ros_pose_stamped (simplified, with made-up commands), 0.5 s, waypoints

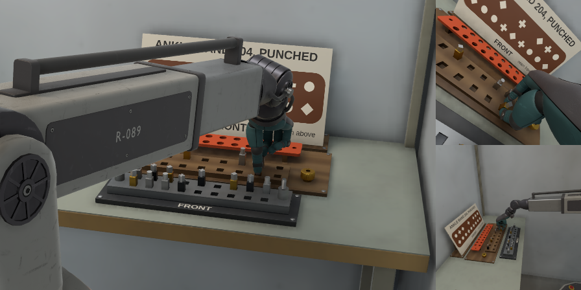R 791 104 32, 0 0 -100, 93 37 0, 0, tips 15 37 122, 16 62 122, 6 36 86, -8 31 78, -18 32 70. Base. Camera -280 -465 604, 78 48 -41, 53 -84 3
pose: {position: {x: 0.7911, y: 0.1036, z: 0.0315}, orientation: {x: -0.562, y: -0.827, z: -0.001, w: 0.001}}
gripper: {position: 0.0000}
thumb: {thumb_x: 0.0151, thumb_y: 0.0372, thumb_z: 0.1224}
index: {index_x: 0.0159, index_y: 0.0617, index_z: 0.1221}
middle: {middle_x: 0.0062, middle_y: 0.0362, middle_z: 0.0865}
ring: {ring_x: -0.0084, ring_y: 0.0314, ring_z: 0.0782}
little: {little_x: -0.0181, little_y: 0.0319, little_z: 0.0701}
base: {forward: 0.0000, left: 0.0000, turn_left: 0.000}

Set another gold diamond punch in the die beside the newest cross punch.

pose: {position: {x: 0.7916, y: 0.1037, z: 0.0422}, orientation: {x: -0.562, y: -0.827, z: -0.001, w: 0.000}}
gripper: {position: 0.0005}
thumb: {thumb_x: 0.0162, thumb_y: 0.0494, thumb_z: 0.1167}
index: {index_x: 0.0179, index_y: 0.0501, index_z: 0.1190}
middle: {middle_x: 0.0062, middle_y: 0.0329, middle_z: 0.0797}
ring: {ring_x: -0.0083, ring_y: 0.0297, ring_z: 0.0716}
little: {little_x: -0.0155, little_y: 0.0305, little_z: 0.0635}
